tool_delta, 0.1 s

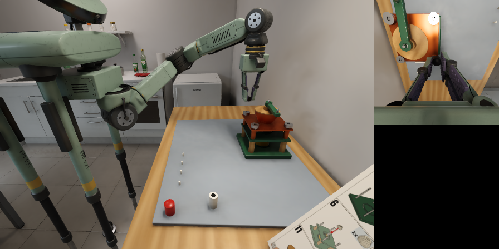R 230 202 635, -1 100 -1, -100 -1 6, 18. Base. Camera 429, -2 45 89, 100 4 0

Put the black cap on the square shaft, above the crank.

R513457473501499499493 B500500500
